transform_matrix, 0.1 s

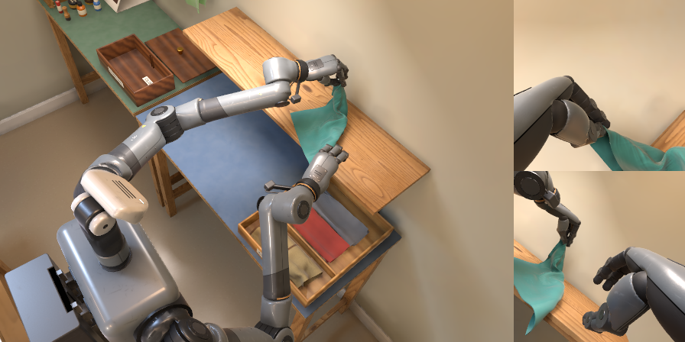R 643 -10 1282, 68 23 -70, 66 23 72, 46, tips 17 16 124, 26 78 125, 6 78 125, -15 78 121. L 847 182 1322, 64 -20 -74, -70 23 -67, 0, tips 13 -44 122, 24 -49 124, 6 -52 126, -13 -48 121. Base. Camera 42 -456 2259, 36 44 -82, 82 -57 5
right matrix: -0.324 0.660 0.678 0.643 0.946 0.227 0.232 -0.010 -0.001 0.717 -0.698 1.282; gripper: 0.046; thumb: 0.017 0.016 0.124; index: 0.026 0.078 0.125; middle: 0.006 0.078 0.125; ring: -0.015 0.078 0.121
left matrix: -0.308 -0.702 0.642 0.847 -0.951 0.234 -0.201 0.182 -0.010 -0.673 -0.740 1.322; gripper: 0.000; thumb: 0.013 -0.044 0.122; index: 0.024 -0.049 0.124; middle: 0.006 -0.052 0.126; ring: -0.013 -0.048 0.121
base: 0.000 0.000 0.000

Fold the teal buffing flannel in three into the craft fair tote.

right matrix: -0.325 0.660 0.678 0.643 0.946 0.227 0.233 -0.010 0.000 0.717 -0.697 1.282; gripper: 0.045
left matrix: -0.292 -0.733 0.614 0.850 -0.956 0.231 -0.179 0.173 -0.010 -0.640 -0.769 1.299; thumb: 0.021 -0.073 0.107; index: 0.022 -0.031 0.115; middle: 0.006 -0.040 0.119
